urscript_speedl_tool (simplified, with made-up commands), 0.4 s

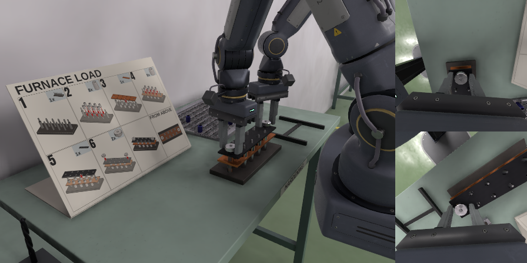R 202 330 856, 0 100 0, -90 0 -44, 39. L 81 330 689, 0 100 0, -70 0 71, 38. Base. Camera 418, 0 39 92, 100 1 0

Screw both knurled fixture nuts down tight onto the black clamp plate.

right: speedl(in_tool([0.000, 0.000, 0.001, 0.00, 0.01, -2.06]), a=5)
right: rq_move(166)
left: speedl(in_tool([0.000, 0.000, 0.000, -0.01, 0.00, -1.94]), a=5)
left: rq_move(167)
set_base([0.000, 0.000, 0.000])
